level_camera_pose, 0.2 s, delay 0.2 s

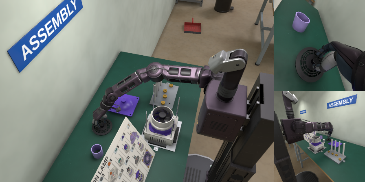R -240 1084 730, 0 100 0, -83 0 -55, 30, tips 12 18 104, 20 61 106, 5 61 105, -8 34 56, -18 33 50. Base. Camera 1124, -3 74 67, 100 3 0
R440771433500600500417500445030t500500500i500500500m500500500r500500500l500500500 B500500500

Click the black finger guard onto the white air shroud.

R440775433500600500417500445030i500500499
